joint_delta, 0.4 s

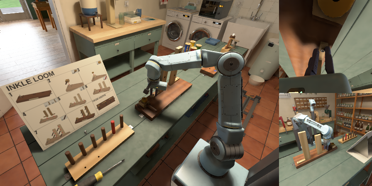R joints 38 26 62 98 -51 86 67, 516 41 54, -1 -4 -100, 88 48 -3, 17. Torso joints 274. Camera 140 576 601, 51 -57 -65, -72 -70 5

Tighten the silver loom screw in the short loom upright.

R502499502503498501485484
